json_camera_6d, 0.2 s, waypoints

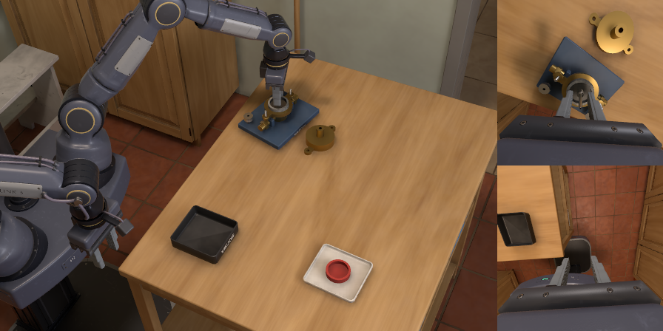R -293 180 1440, 6 67 74, -46 68 -57, 40. L 82 -189 1938, 6 67 74, -17 74 -65, 28. Base. Camera 1408, -6 -67 -74
{"right": {"position": [-0.293, 0.180, 1.440], "rotation": [0.886, 0.305, -0.351, -0.460, 0.678, -0.573], "gripper": 0.040}, "left": {"position": [0.082, -0.189, 1.938], "rotation": [0.983, 0.092, -0.159, -0.175, 0.736, -0.654], "gripper": 0.028}, "base": [0.000, 0.000, 0.000]}

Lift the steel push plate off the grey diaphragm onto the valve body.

{"right": {"position": [-0.293, 0.180, 1.440], "rotation": [0.886, 0.305, -0.351, -0.460, 0.678, -0.573], "gripper": 0.040}, "left": {"position": [0.082, -0.189, 1.938], "rotation": [0.983, 0.087, -0.164, -0.174, 0.737, -0.652], "gripper": 0.000}, "base": [0.000, 0.000, 0.000]}
